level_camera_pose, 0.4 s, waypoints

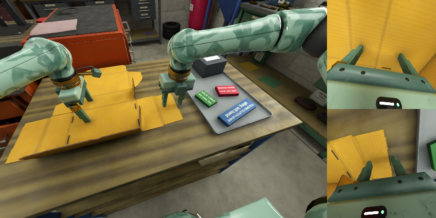R 34 352 331, -10 99 -2, 95 10 28, 55. L -293 363 309, 0 100 0, 28 0 -96, 100. Base. Head -16 50. Camera 378, 0 76 64, 100 0 0
R509588333490599498595510528055 L427591327500600500528500404100 B500500500 E500500

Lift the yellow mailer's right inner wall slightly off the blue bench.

R506592333491600498596510528054 L427595327500600500528500404100 E501500
